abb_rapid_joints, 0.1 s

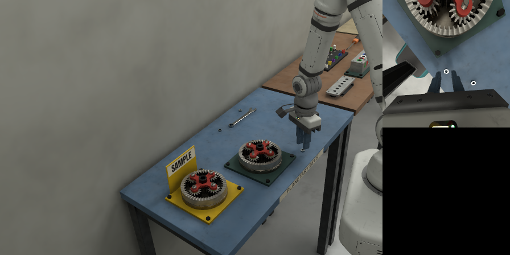R joints 34 26 140 1 14 -83, 338 -187 36, -1 1 -100, 75 -66 -1, 25. Torso joints 538. Base. Camera 143 881 814, 42 -73 -54, -89 -44 -11
MoveAbsJ [34.0,26.4,139.7,0.6,14.3,-83.0], vmax, fine, tool0;
g_MoveTo 25.1;
Set_torso [538.3];
Set_base [0.0,0.0,0.0];

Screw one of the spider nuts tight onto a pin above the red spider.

MoveAbsJ [33.9,26.5,139.9,-1.3,14.0,-81.1], vmax, fine, tool0;
